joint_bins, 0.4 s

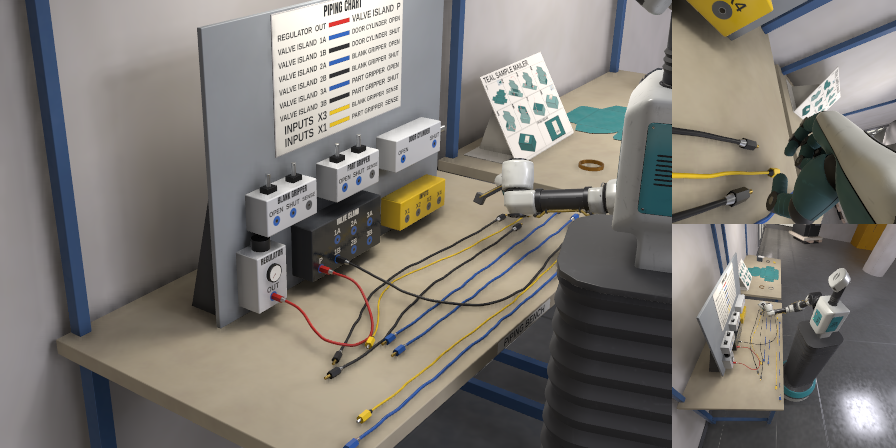R joints -5 41 82 -20 -70 59, 341 -647 57, -24 -48 -84, 59 -76 27, 12, tips 18 28 107, 17 66 108, 6 44 74, -10 41 66, -21 39 60. Torso joints 414. Base. Camera 9 1554 963, 32 -86 -40, -94 -35 -1

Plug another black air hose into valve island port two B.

135 127 115 133 159 70 33 128 128 128 128 128 128 128 128 128 128 128 128 128 128 128 128 128 128 128
